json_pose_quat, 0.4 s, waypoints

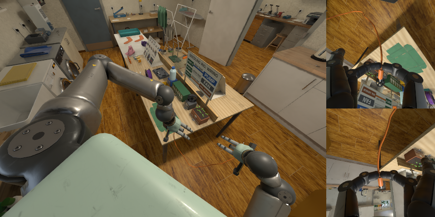R 488 -193 259, 57 -5 -82, 5 100 -3, 1, tips 0 -13 129, 23 93 136, 0 6 131, -23 93 136. L 415 142 262, 29 -14 -95, -10 98 -18, 0, tips 0 12 129, 23 -86 141, 0 -6 131, -23 -86 141. Base. Camera 119 39 836, 53 34 -78, 53 -85 0
{"right": {"position": [0.488, -0.193, 0.259], "rotation": [0.297, 0.021, 0.955, -0.020], "gripper": 0.001, "thumb": [0.000, -0.013, 0.129], "index": [0.023, 0.093, 0.136], "middle": [0.000, 0.006, 0.131], "ring": [-0.023, 0.093, 0.136]}, "left": {"position": [0.415, 0.142, 0.262], "rotation": [0.142, -0.063, 0.984, -0.082], "gripper": 0.000, "thumb": [0.000, 0.012, 0.129], "index": [0.023, -0.086, 0.141], "middle": [0.000, -0.006, 0.131], "ring": [-0.023, -0.086, 0.141]}, "base": [0.000, 0.000, 0.000]}

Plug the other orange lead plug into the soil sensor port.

{"right": {"position": [0.486, -0.193, 0.260], "rotation": [0.297, 0.021, 0.954, -0.021], "gripper": 0.000, "thumb": [0.000, -0.009, 0.127], "index": [0.023, 0.092, 0.137], "middle": [0.000, -0.001, 0.127], "ring": [-0.023, 0.092, 0.137]}, "left": {"position": [0.414, 0.143, 0.262], "rotation": [0.140, -0.063, 0.985, -0.081], "thumb": [0.000, 0.007, 0.127], "index": [0.023, -0.085, 0.142], "middle": [0.000, 0.002, 0.127]}, "base": [-0.009, 0.112, -0.121]}
